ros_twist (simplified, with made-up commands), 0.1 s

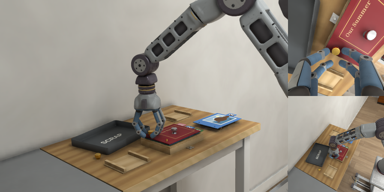R 823 174 56, 0 0 -100, -85 -52 0, 29, tips 19 -23 146, 18 22 146, -18 15 144, -18 -16 145. Base. Camera -68 998 492, 72 -65 -24, -68 -73 -6

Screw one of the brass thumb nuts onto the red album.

twist: {linear: {x: -0.002, y: -0.009, z: 0.000}, angular: {x: 0.00, y: 0.00, z: 0.35}}
gripper: {position: 0.029}
thumb: {thumb_x: 0.000, thumb_y: 0.000, thumb_z: 0.000}
index: {index_x: 0.000, index_y: 0.000, index_z: 0.000}
middle: {middle_x: 0.000, middle_y: 0.000, middle_z: 0.000}
ring: {ring_x: 0.000, ring_y: -0.014, ring_z: 0.009}
cmd_vel: {linear: {x: 0.000, y: 0.000}, angular: {z: 0.00}}
